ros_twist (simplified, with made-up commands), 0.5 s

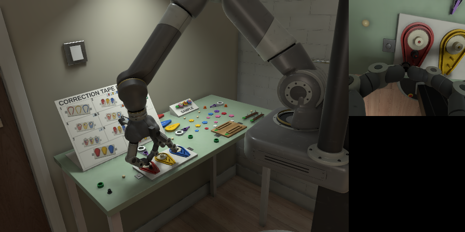R 460 270 56, 0 -9 -100, -2 -100 9, 3, tips 0 -15 158, 30 106 170, 0 11 160, -30 106 171. Base. Camera -177 801 569, 63 -67 -39, -75 -66 -7

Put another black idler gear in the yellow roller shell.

twist: {linear: {x: 0.002, y: -0.164, z: -0.014}, angular: {x: 0.01, y: 0.00, z: -0.82}}
gripper: {position: 0.000}
thumb: {thumb_x: 0.000, thumb_y: 0.000, thumb_z: 0.000}
index: {index_x: 0.000, index_y: 0.000, index_z: 0.000}
middle: {middle_x: 0.000, middle_y: 0.000, middle_z: 0.000}
ring: {ring_x: 0.000, ring_y: 0.000, ring_z: 0.000}
cmd_vel: {linear: {x: 0.000, y: 0.000}, angular: {z: 0.000}}
